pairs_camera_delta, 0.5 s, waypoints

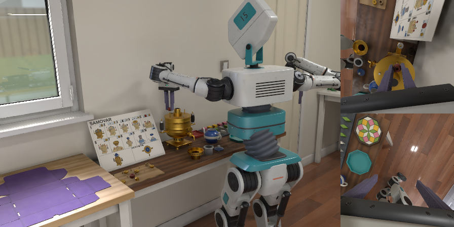R 717 -79 1907, 4 97 25, 80 13 -59, 128. L -3 -33 1983, 4 97 25, -84 -10 54, 25. Base. Camera 730, -4 -97 -25

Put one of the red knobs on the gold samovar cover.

R: position x=+0 y=+0 z=+0 | L: position x=+0 y=+15 z=+3 grip=-25 | base forward=+0 left=+0 turn_left=+0.0
